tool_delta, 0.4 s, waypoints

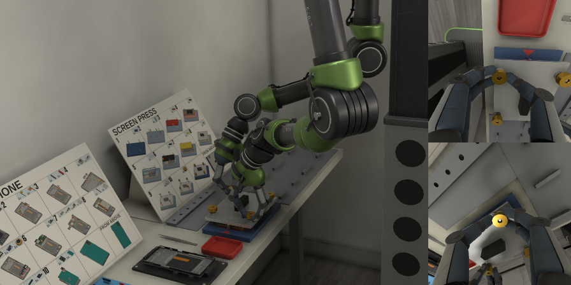R -4 736 1543, 2 100 0, 87 -1 50, 15, tips 0 -18 144, 12 14 146, -12 15 145. L 37 736 1380, 0 100 -2, -86 1 52, 15, tips 0 18 144, 12 -14 146, -12 -14 146. Base. Camera 1599, -3 36 93, 100 8 0

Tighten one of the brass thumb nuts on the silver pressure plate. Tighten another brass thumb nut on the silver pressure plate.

R500501499502500526501t500499500i500501500m500501500 L500498499499499525502t500502500i500499500m500499500 B501500500
